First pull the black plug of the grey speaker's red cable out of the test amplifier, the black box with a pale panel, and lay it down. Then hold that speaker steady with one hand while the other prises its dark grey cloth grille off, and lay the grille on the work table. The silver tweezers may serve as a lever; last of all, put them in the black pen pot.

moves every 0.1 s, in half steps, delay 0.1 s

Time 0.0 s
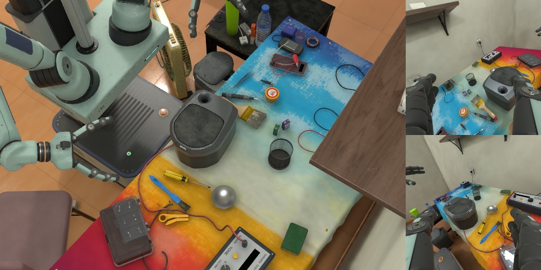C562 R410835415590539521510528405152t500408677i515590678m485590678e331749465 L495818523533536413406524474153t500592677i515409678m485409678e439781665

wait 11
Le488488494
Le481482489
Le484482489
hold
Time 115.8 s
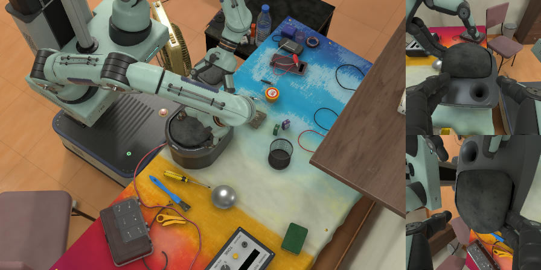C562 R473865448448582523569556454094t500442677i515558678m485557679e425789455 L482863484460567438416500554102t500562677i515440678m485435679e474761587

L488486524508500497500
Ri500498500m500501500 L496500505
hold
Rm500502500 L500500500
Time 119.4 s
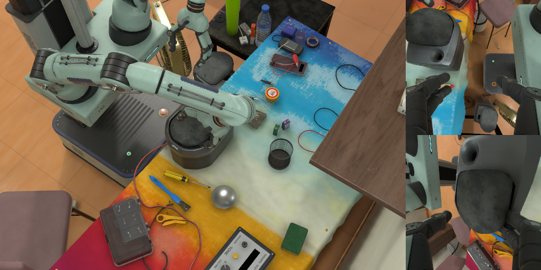C562 R473865448448582523569556454094t500441677i515558678m485557679e425789455 L467857521479591463414500551100t500562677i515440678m485439678e416742576

L516502495503514498500t500493500i500508500m500508500e515504473
Rm500502500 L530504492504522495500t500490500i500511500m500511500e523508452
L540504489504530495500t500490500i500512497m500511499e534510449
Ri499499500 L547504489505536494500t500493500i500512492m500512494
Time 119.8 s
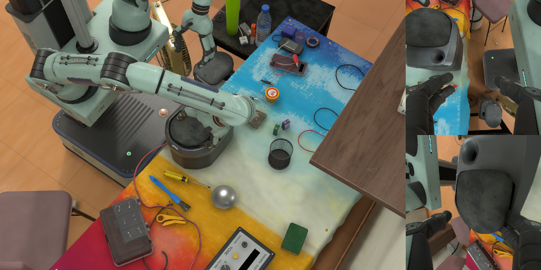C562 R473865448448582523569556454094t500441677i515558678m485557679e425789455 L472858519476592469422501563081t500553677i515451678m485450678e421744568

Ri499499500 L550504487504538492500t500494498i500512487m500512489
Ri499499500 L549504485504538492500t500492493i500511485m500511485
Ri499499500 L547506486504538492500t500490488i500510489m500510487
Ri499499500 L549506488505536491500t500490484i500510494m500510492
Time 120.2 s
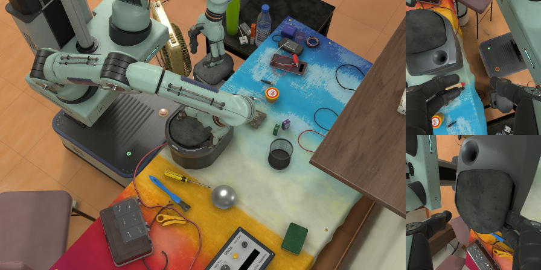C562 R473865448448582523569556454094t500441677i515558678m485557679e425789455 L482859517474594479443502582055t500543670i515466662m485465663e430747559

Ri499499500 L550504487505536491500t500490488i500503498m500508497
Ri499499500 L547504486504538492500t500492493i500503500m500503499
Ri499499500 L545508486504538492500t500494498i500503500m500503500
Ri499499500m500503500 L543510484503538490500t500495500i500503500
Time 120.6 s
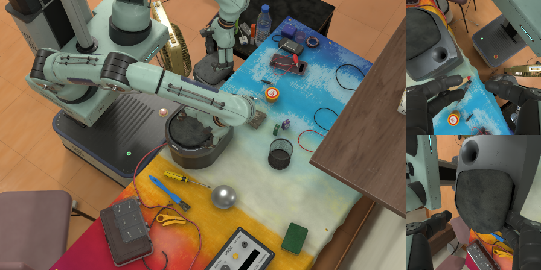C562 R473865448448582523569556454094t500441677i515558678m485557679e425789455 L493860514475596490468502595038t500532658i515471660m485472660e436752550

Ri499499500 L539514482501536489500t500504505m500502500
Ri499499500 L535518483501536489500t500497500i500508497m500509497
Ri499499500 L531522481501538489500i500500501m500501500
Ri499499500 L529524478500538490500t500496498i500499501
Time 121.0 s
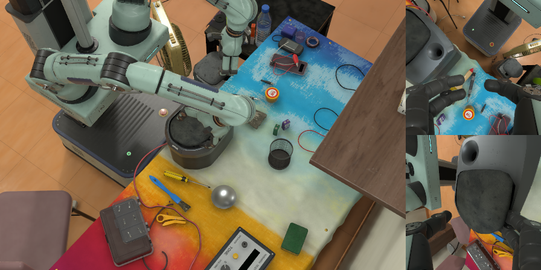C562 R473865448448582523569556454094t500441677i515558678m485557679e425789455 L500864511480598497495502600030t500530659i515477659m485477659e440756543

Ri499499500 L523528477499536488500
Ri499499500 L519534475499536488500
Ri499499500 L513538475497538487500m500499500
Ri499499500m500502500 L512540473496538488500
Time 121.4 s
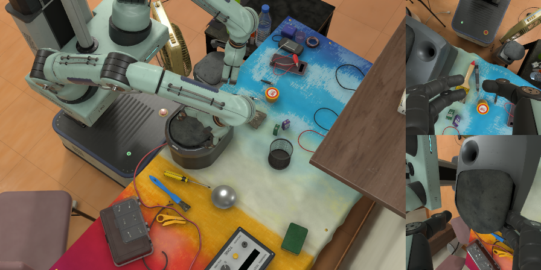C562 R473865448448582523569556454094t500441677i515558678m485557679e425789455 L505871506488599501523502597032t500528659i515474660m485474660e442760537

Ri499499500 L510540474496536488500e505512486
Ri499499500 L510548474496536488500e508514484
Ri499499500 L508556474496536488500e507516480
Ri499499500 L507562477497530490500e509522473
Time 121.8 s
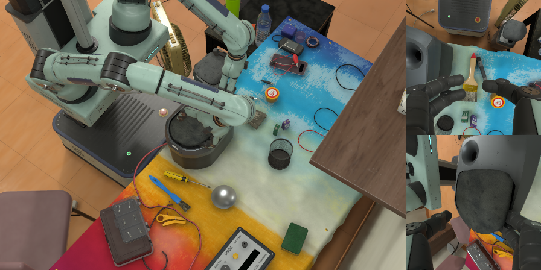C562 R473865448448582523569556454094t500441677i515558678m485557679e425789455 L507881500496600501548501588032t500528659i515474660m485474660e443763533

Ri499499500 L505566481498522491500e512524473
Ri499499500 L501566489499514496500
Ri499499500 L500560493
Ri499499500 L495552494i500499500
